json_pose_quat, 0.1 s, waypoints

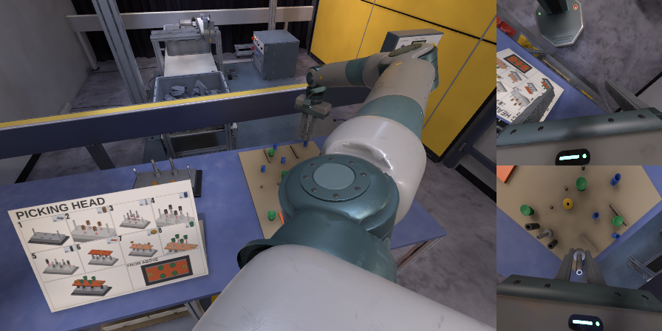R 236 -886 118, 0 -1 -100, 98 -22 0, 26. L 498 155 367, 0 0 -100, 0 100 0, 128. Base. Head -62 45. Camera 91 -75 718, 33 -63 -70, -89 -46 0
{"right": {"position": [0.236, -0.886, 0.118], "rotation": [0.002, 0.781, 0.624, -0.002], "gripper": 0.026}, "left": {"position": [0.498, 0.155, 0.367], "rotation": [0.001, 0.000, -1.000, -0.001], "gripper": 0.128}, "base": [0.000, 0.000, 0.000], "head": [-1.089, 0.778]}

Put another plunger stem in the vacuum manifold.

{"right": {"position": [0.242, -0.877, 0.123], "rotation": [0.001, 0.776, 0.631, -0.002], "gripper": 0.000}, "left": {"position": [0.499, 0.155, 0.366], "rotation": [0.000, 0.000, -1.000, 0.000]}, "base": [0.000, 0.000, 0.001], "head": [-1.080, 0.779]}
